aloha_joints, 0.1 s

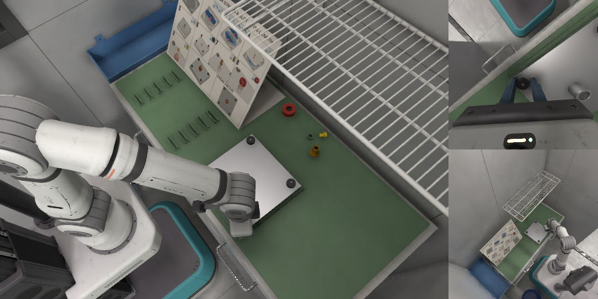R joints 41 8 123 0 48 -9, 362 -257 57, 0 0 -100, 53 85 0, 32. Torso joints 358. Base. Camera 262 -434 868, 21 41 -89, 80 -60 -9
[0.707, 0.144, 2.154, 0.007, 0.844, -0.151, 0.29, 0.358, 0.000, 0.000, 0.000]

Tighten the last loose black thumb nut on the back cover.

[0.706, 0.143, 2.156, 0.005, 0.840, -0.655, 0.29, 0.358, 0.000, 0.000, 0.000]
